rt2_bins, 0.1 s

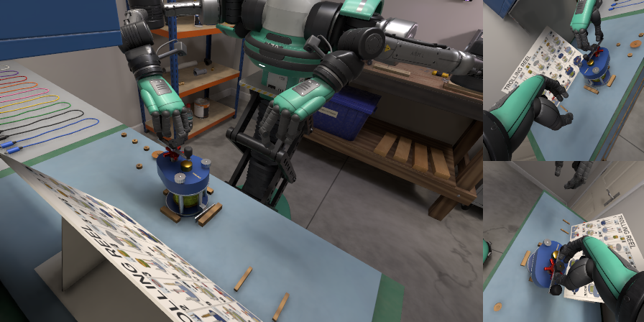R 515 -23 200, 0 2 -100, 19 98 2, 29, tips 15 25 124, 23 69 125, 7 68 125, -10 40 66, -21 39 59. L 439 209 262, 2 -1 -100, -86 51 -3, 33, tips 15 -23 124, 23 -71 126, 6 -71 125, -10 -40 66, -21 -39 60. Base. Camera 857 358 525, -70 -38 -60, -56 82 12

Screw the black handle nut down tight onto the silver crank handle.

0 128 128 126 128 128 170 178 128 128 128 128 128 128 128 128 128 128 128 128 128 128 128 128 128 128 128 128 128 166 128 128 128 128 128 128 128 128 128 128 128 128 128 128 128 128 128 128
